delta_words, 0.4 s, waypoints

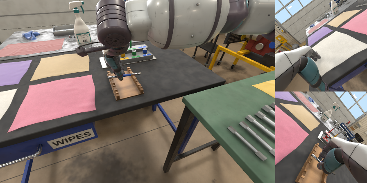R -76 303 453, 18 98 6, -34 0 94, 4, tips 22 45 152, 30 69 154, 6 70 154. L -677 342 145, 0 100 0, 30 0 -96, 119, tips 21 13 152, 30 -130 154, 6 -130 154. Base. Head -17 41. Camera 1234, 0 66 75, 100 0 0

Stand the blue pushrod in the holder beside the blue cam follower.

R right 22 up 34 away 50 tipnear 5 tipleft 13 close 4t502518493i500486494m500493497 L right 0 B500500500
